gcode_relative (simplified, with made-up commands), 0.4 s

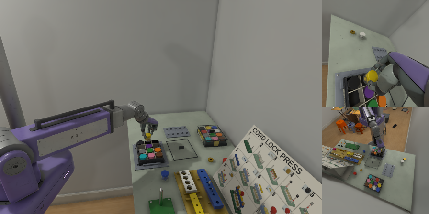R 387 528 895, 0 0 -100, 46 89 0, 28, tips 15 23 122, 24 66 123, 5 66 123, -8 28 65, -17 31 57. Base. Camera 574 -462 1539, -11 90 -43, 99 13 1

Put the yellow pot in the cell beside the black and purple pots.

G91 G1 X0.5 Y1.1 Z-27.0 A0.0 B-0.5 C0.0 S13.0
